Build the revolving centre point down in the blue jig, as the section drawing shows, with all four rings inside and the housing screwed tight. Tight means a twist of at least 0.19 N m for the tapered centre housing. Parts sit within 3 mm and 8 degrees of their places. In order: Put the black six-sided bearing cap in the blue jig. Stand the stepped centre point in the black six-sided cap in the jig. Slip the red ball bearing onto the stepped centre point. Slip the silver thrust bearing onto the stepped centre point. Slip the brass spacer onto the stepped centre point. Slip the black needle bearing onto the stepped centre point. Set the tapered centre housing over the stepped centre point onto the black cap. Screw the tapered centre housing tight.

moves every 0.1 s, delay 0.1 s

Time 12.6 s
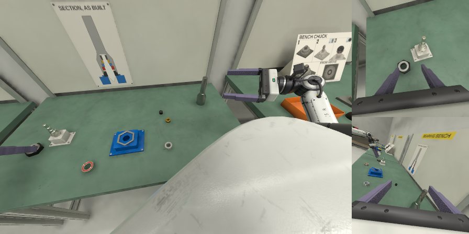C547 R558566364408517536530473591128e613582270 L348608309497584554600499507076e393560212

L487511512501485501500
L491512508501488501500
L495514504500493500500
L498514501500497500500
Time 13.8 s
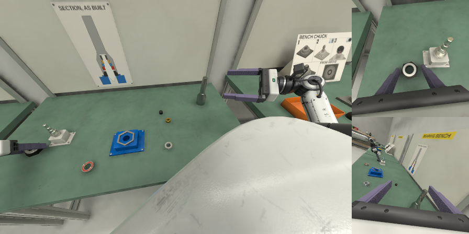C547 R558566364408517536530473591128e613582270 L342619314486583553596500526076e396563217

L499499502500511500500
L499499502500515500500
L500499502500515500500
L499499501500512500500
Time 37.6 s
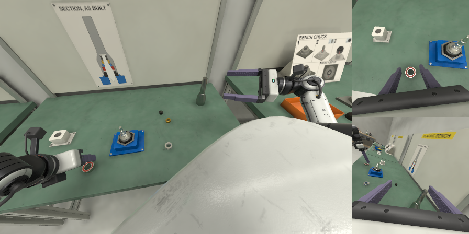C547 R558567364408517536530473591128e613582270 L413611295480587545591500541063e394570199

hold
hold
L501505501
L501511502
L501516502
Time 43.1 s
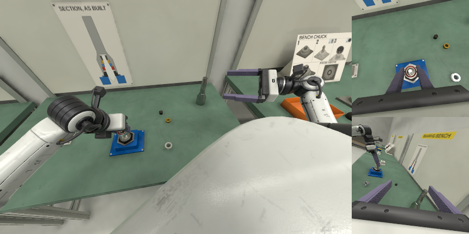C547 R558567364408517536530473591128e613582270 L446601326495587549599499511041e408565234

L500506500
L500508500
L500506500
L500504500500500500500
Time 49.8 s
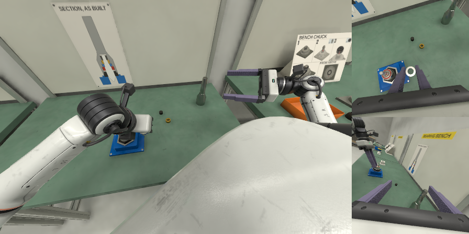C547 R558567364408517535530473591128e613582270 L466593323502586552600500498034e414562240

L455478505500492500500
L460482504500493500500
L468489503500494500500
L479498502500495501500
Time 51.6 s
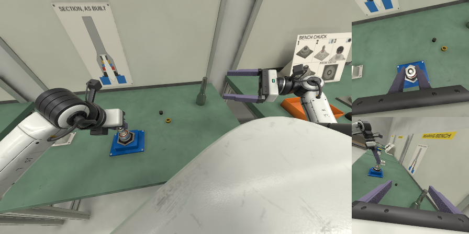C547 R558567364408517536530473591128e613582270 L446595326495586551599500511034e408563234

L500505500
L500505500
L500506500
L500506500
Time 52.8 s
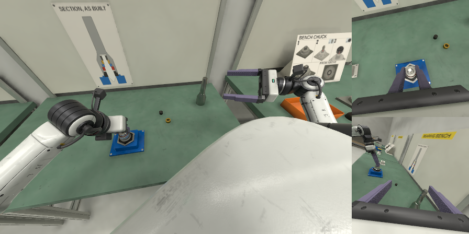C547 R558567364408517536530473591128e613582270 L446601326495586551599500511034e408566233

L500500500500500500515
hold
hold
hold
L500499500
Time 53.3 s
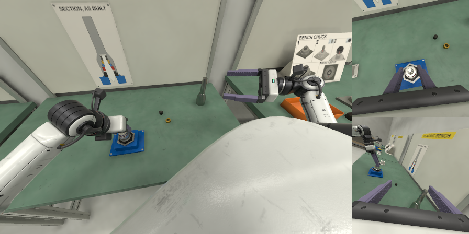C547 R558567364408517536530473591128e613582270 L446601326495586551599500511049e408566233

L500493500
L500484500
L499476499500499500500
L498472498
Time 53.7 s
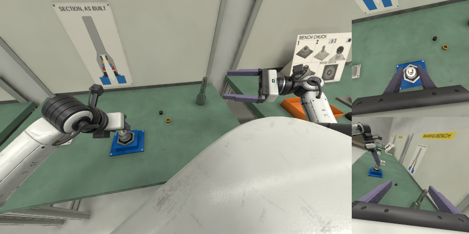C547 R558567364408517536530473591128e613582270 L445595325494586551599500511049e408563234

L496477493499498499500
L491486487498497499500
L484498477498497500500
L479507468499497500500
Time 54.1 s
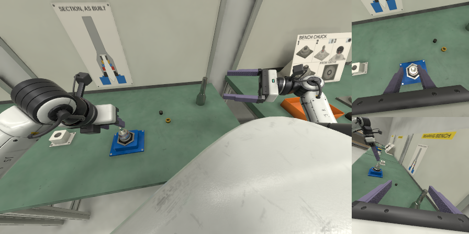C547 R558567364408517535530473591128e613582270 L441589320493587550599500515049e404561232

L476513462498497500500
L474515460498496500500
L474515459498496499500
L474515459498496499500
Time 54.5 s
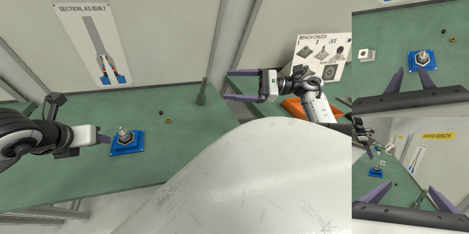C547 R558567364408517535530473591128e613582270 L431594302491587548598499520049e396565214

L475514462497497500500
L479513467498497500500
L485510476498498500500
L490506485
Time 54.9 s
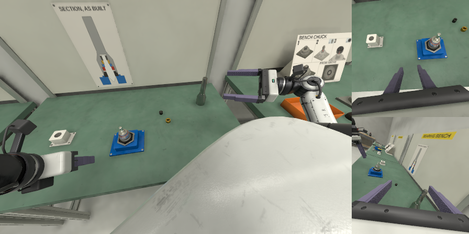C547 R558567364408517535530473591128e613582270 L422600288489589545597499524049e391566198

L496502493499499500500
hold
L500500500
hold
hold
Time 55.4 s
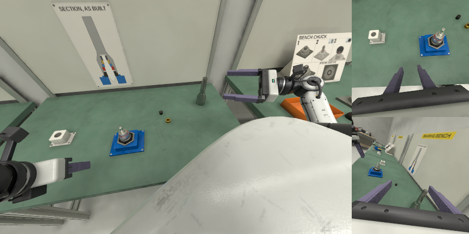C547 R558567364408517536530473591128e613582270 L420600286489589544597500525049e391566196

R498501500
R494503500498499500500
R489505501496498500500e498503506
R482508501494497500500e495505510
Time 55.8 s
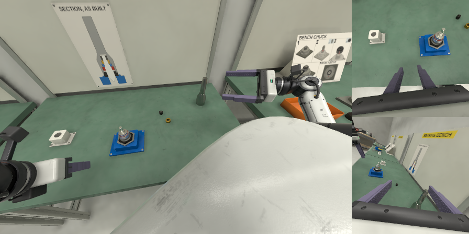C547 R555568364408518534529475593128e613582271 L420600286489589544597500525049e391566196

R475511500492496500500e494505512
R470513499490495500500e494505514
R466514499489495499500e492506517
R461515497488494498500e491505520
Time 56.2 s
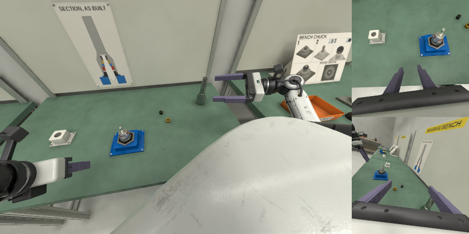C547 R542573364406523524522489597128e610585277 L420600286489589544597500525049e391566196

R456516495487494497500e490504522
R453517493486494495500e488504524
R452517491486494493500e487503526
R452517489486494492500e486501528
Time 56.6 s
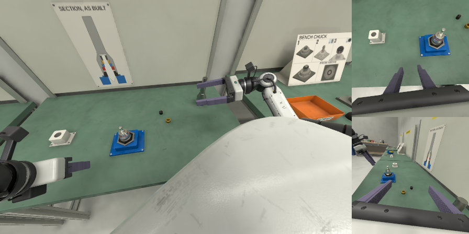C547 R522581361406533509512508599128e605586288 L420600286489589544597500525049e391566196

R453517487486495490500e485500528
R454516486487496488500e485498529
R457516485489497487500e485495529
R461516485490499486500e485493528
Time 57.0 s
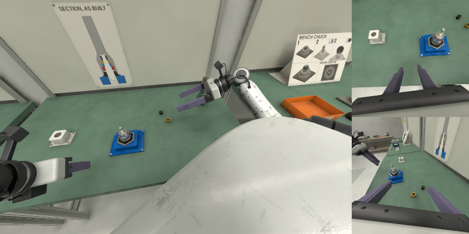C547 R502588355413549495509526596128e598585300 L420600286489589544597500525049e391566196

R465516486491501485500e486491527
R470517487493503484500e487489527
R475517490496505484500
R481515493498507484500
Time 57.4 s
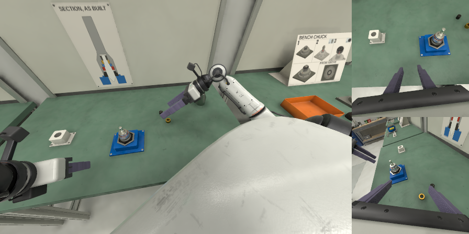C547 R488595349427568492520533592128e592581312 L420600286489589544597500525049e391566196

R486514496499508485500e490483522
R491514499500509486500e492481521
R495513502502511487500e494481518
R498511505503512488500e495482516
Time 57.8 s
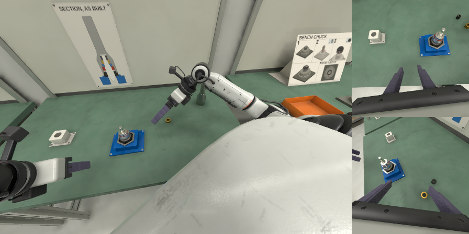C547 R484602348443582501539526588128e588573322 L420600286489589544597500525049e391566196

R501509507504512490500e496482514
R504508509505512492500e498482512
R506506510505512493500e499483510
R507504511505512494500e499483509
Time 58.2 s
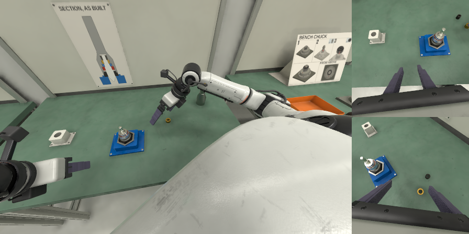C547 R485605352456588516558514580128e586565327 L420600286489589544597500525049e391566196

R508503511505511495500e500485507
R508503510505510497500e500488505
R507502510505509498500e501489504
R506501508504507498500e500490504
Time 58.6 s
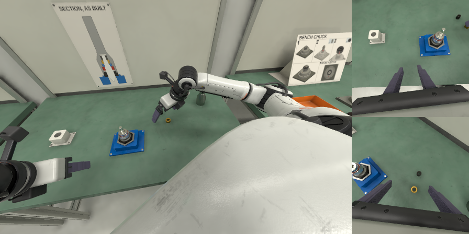C547 R489606357465589530570504571128e586560330 L420600286489589544597500525049e391566196

R506500507503506498500e500492503
R505500506502505499500e501494502
R503500504502503500500e501496501
Re501498500
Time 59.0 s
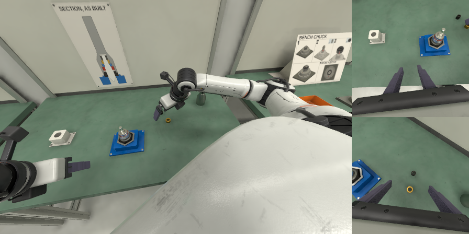C547 R491606359469588536575500566128e586557331 L420600286489589544597500525049e391566196

R501500500
hold
R500500500
hold
R500500500500501500500
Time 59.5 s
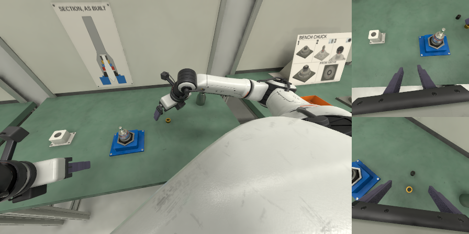C547 R491607360469588536575500566128e586557331 L420600286489589544597500525049e391566196

R500500500500501500460
R500505500500500500460
R500513500500500500460
R500521499
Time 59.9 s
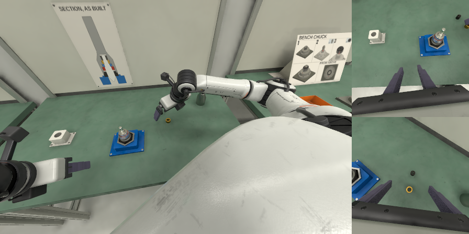C547 R491609360469588536576500565107e586558330 L420600286489589544597500525049e391566196

R500526499500500500460
R500525500500500500460
R500520500
R500512500
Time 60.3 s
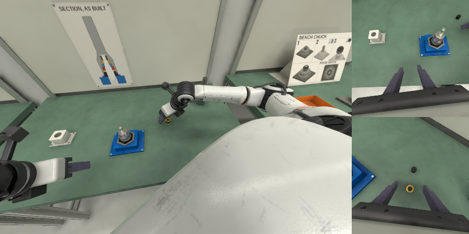C547 R491619359469588536576500565069e587561329 L420600286489589544597500525049e391566196

hold
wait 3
R500500500500500500460
R500500500500500500460
R500500500500500500460
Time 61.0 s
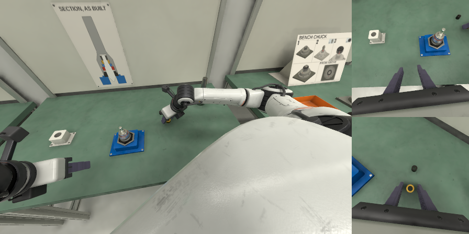C547 R491621359469588536576500565048e587561329 L420600286489589544597500525049e391566196

hold
R500500500500500500473
hold
R500498500500499500500
R499491500
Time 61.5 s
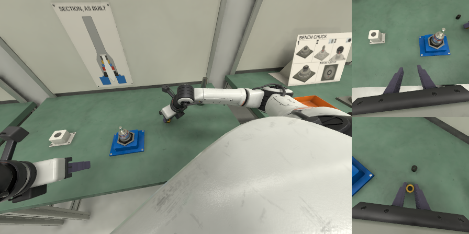C547 R491621359469588536576500565027e587561329 L420600286489589544597500525049e391566196

R497482498500497500500
R492471494500495500500
R485465489500494500500
R476467482500494500500
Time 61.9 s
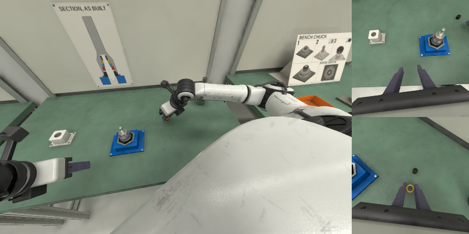C547 R488611358467588534572500569027e584559331 L420600286489589544597500525049e391566196

R468473477500493500500
R463477473500493500500
R462479471500493500500
R461480471500493500500
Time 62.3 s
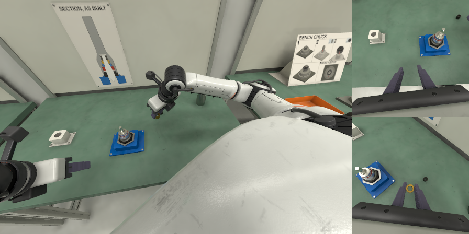C547 R474599347464588531565500576027e568562335 L420600286489589544597500525049e391566196

R461481471500493500500e452498507
R461480471500493500500
R462480472500493501500
R463482473499494501500
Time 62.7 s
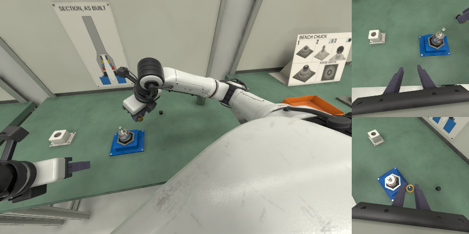C547 R457590334461588527556500583027e547561337 L420600286489589544597500525049e391566196

R467486476500494500500
R476495483500495500500
R486503489500496501500
R494508495
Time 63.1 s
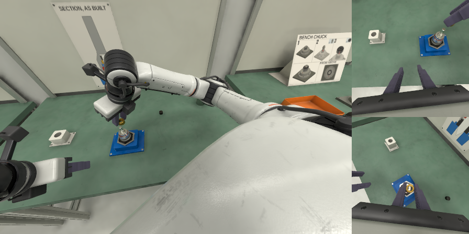C547 R445586326459588524550500587027e535560336 L420600286489589544597500525049e391566196

R498509498
hold
R500502500
hold
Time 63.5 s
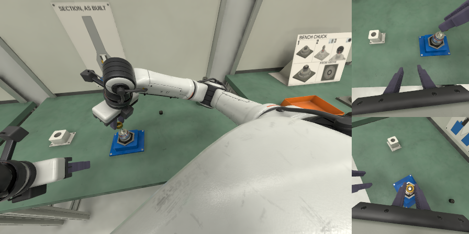C547 R444589325458588523549500587027e535561335 L420600286489589544597500525049e391566196

hold
hold
R500501500
R500502500
R500503500
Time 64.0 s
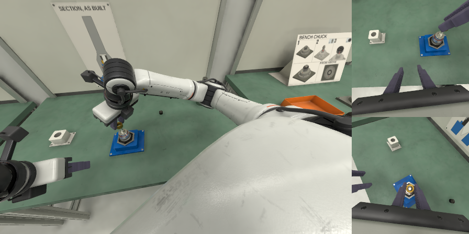C547 R444590325458588523549500587027e536561335 L420600286489589544597500525049e391566196

R500504500
R500505500
R500505500
R500505500
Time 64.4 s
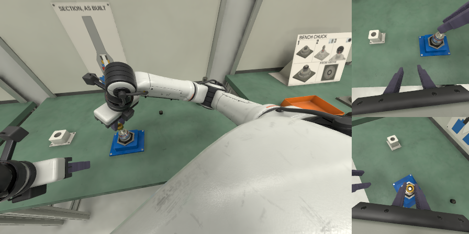C547 R444592325458588523549500587027e536562335 L420600286489589544597500525049e391566196

R500505500
R500505500
R500505500
R500505500
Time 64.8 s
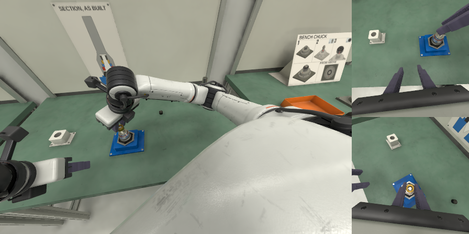C547 R444594325458588523549500587027e537563335 L420600286489589544597500525049e391566196

R500505500
R501505500
R501505500
R500505500
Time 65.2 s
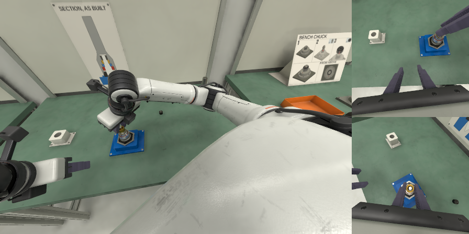C547 R444596325458588523549500587027e538564335 L420600286489589544597500525049e391566196

R500504500
R500504500
R500505500
hold
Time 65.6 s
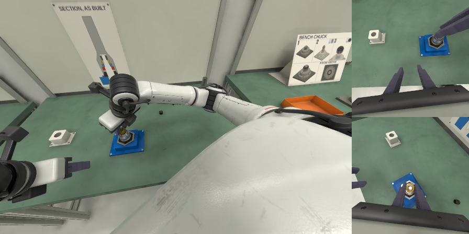C547 R444598325458588523549500587027e538565334 L420600286489589544597500525049e391566196

hold
R500500500500500499515
hold
R500500500500500500500
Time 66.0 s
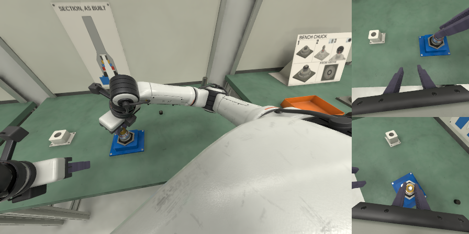C547 R444598325459588523549500587032e538565334 L420600286489589544597500525049e391566196

hold
hold
R500495500
R500487500
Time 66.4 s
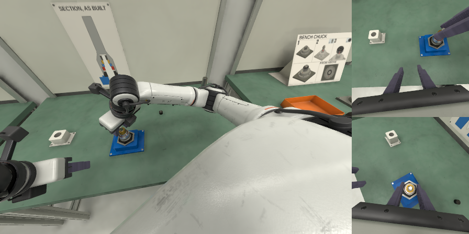C547 R444598325459588523549500587042e538565334 L420600286489589544597500525049e391566196

R500480502500501500500
R500477505500503500500
R501484512500505500500
R503494521500507500500
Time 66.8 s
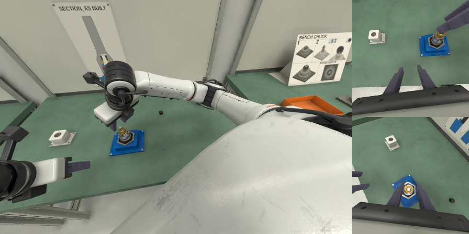C547 R444589327459588525552500585042e536561336 L420600286489589544597500525049e391566196

R507505532500508500500
R511513541501509501500
R518519545501510501500
R524519544501510501500
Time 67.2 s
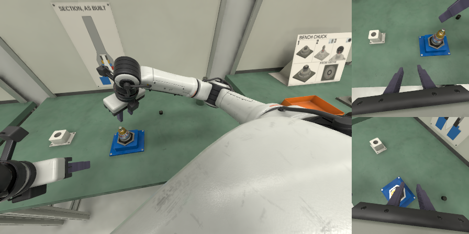C547 R449594344463588531563500577042e543562337 L420600286489589544597500525049e391566196

R529519541500510500500
R533519538500510500500
R536520535501510500500
R538519533501510501500
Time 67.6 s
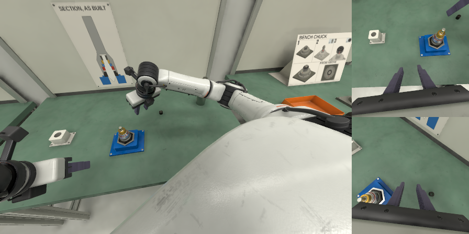C547 R463603361468587536574500567042e558563336 L420600286489589544597500525049e391566196

R536518532501510501500
R534517530501509500500
R526513523500507500500
R517508515500505500500
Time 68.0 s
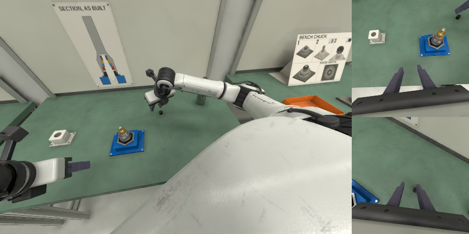C547 R477610373472587540582500557042e570563334 L420600286489589544597500525049e391566196

R509504508
R504502503
hold
hold
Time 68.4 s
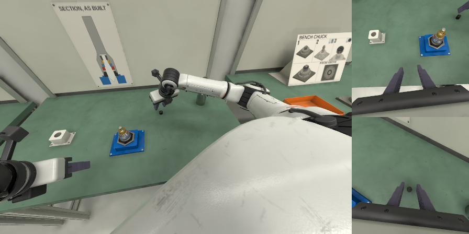C547 R480611375473587541583500555042e572563334 L420600286489589544597500525049e391566196

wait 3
R499500499
hold
hold
R500501500
R500505501
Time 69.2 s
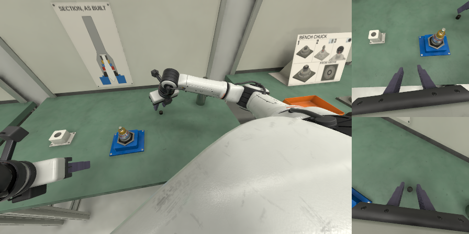C547 R480611375473587541583500555042e571563334 L420600286489589544597500525049e391566196

R501510501
R501516501
R501519501
R500516500
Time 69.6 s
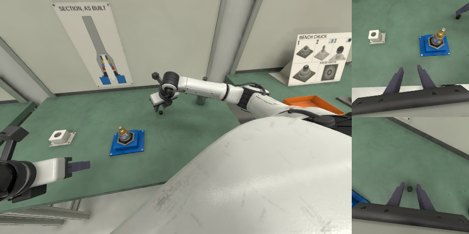C547 R480616375473587541583500555042e572565333 L420600286489589544597500525049e391566196

R500511500
R500505500
hold
hold
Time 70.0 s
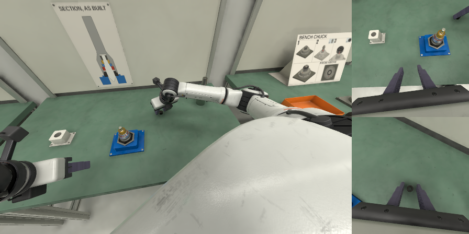C547 R480620375473587541583500555042e572566333 L420600286489589544597500525049e391566196

hold
R500500500500500500460
R500500500500500500460
R500500500500500500460
R500500500500500500468
hold
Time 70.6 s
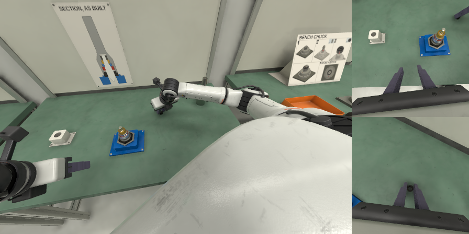C547 R480620375473587541583500555021e572566333 L420600286489589544597500525049e391566196

hold
R500495500
R499487499500498500500
R496477495500495500500
R491467489500493500500
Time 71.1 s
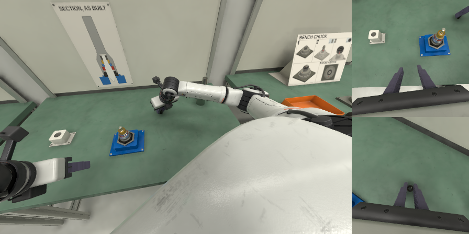C547 R480617375472587541582500557021e572564333 L420600286489589544597500525049e391566196

R485464480500491500500
R478469470500491500500
R474475464500491500500
R472479460500491500500
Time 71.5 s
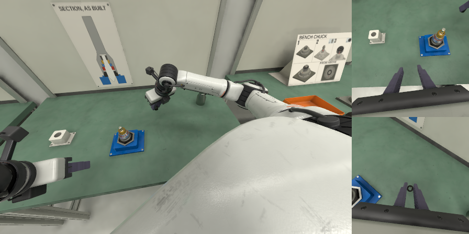C547 R472602364467587537574500567021e566562336 L420600286489589544597500525049e391566196

R471480459499491500500
R470481459499491500500
R470480459500491500500
R470480459500491500500
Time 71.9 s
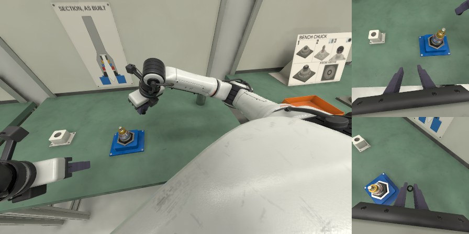C547 R459594347462587532564500577021e552562337 L420600286489589544597500525049e391566196

R471481459500491500500
R473483461500491500500
R478489468499492500500
R485498478499493500500
